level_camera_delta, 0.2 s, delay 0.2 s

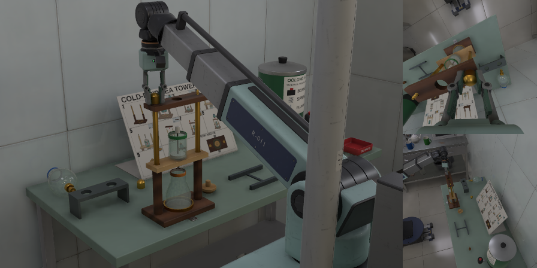R -130 412 1476, 0 100 0, -95 0 -31, 25. Base. Camera 791, 0 33 94, 100 0 0

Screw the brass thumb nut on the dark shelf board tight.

R500500500500631500475 B500500500
